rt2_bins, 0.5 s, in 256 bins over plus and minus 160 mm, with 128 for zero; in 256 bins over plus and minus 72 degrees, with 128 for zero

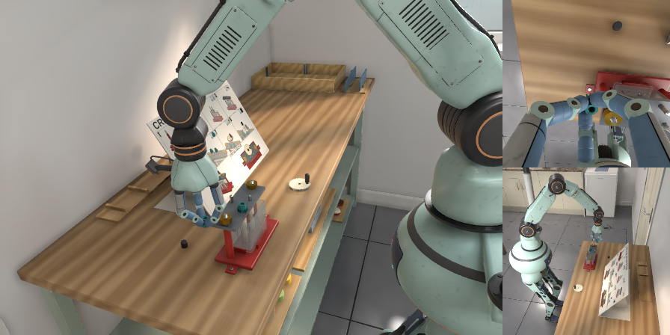R 466 166 962, 0 0 -100, -39 -92 0, 7, tips 0 -6 145, 13 7 146, -13 6 146. Base. Camera 96 679 1421, 38 -79 -49, -91 -40 -7

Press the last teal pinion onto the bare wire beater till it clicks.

0 104 51 147 128 128 129 255 128 131 126 125 126 126 132 126 125 128 128 128
